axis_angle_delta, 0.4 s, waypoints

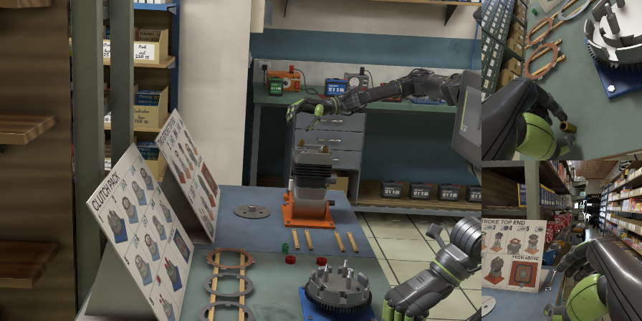R 539 -320 215, 48 62 -62, 86 -17 49, 47, tips 15 16 124, 21 78 126, 4 78 126, -13 78 122, -28 80 109. L 422 644 28, 0 -1 -100, -98 -21 0, 9, tips 15 -29 124, 15 -63 126, 6 -43 74, -10 -40 66, -21 -39 59. Base. Camera 733 1591 611, 0 -96 -27, -100 -1 5

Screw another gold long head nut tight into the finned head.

right position: 0.0 0.0 0.0; gripper: 4.7; thumb: 0.0 0.0 0.0; index: 0.0 0.0 0.0; middle: 0.0 0.0 0.0; ring: 0.0 0.0 0.0; little: 0.0 0.0 0.0
left gripper: 0.0; thumb: 0.0 -0.8 0.1; index: 0.1 1.0 0.0; middle: 0.0 0.0 0.0; ring: 0.0 0.0 0.0; little: 0.0 0.0 -0.1
base: 0.0 0.0 0.0
